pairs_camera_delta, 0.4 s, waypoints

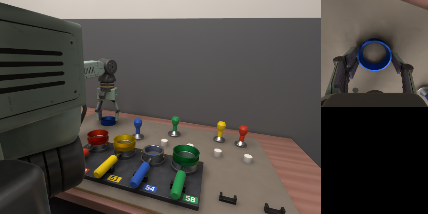R -258 51 852, -6 96 27, 100 6 -1, 73. Base. Camera 336, 6 -96 -27

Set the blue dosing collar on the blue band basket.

position x=+14 y=-59 z=-32 rotation rx=+0.0 ry=+0.0 rz=+0.0 grip=-3 | base forward=+0 left=+0 turn_left=+0.0
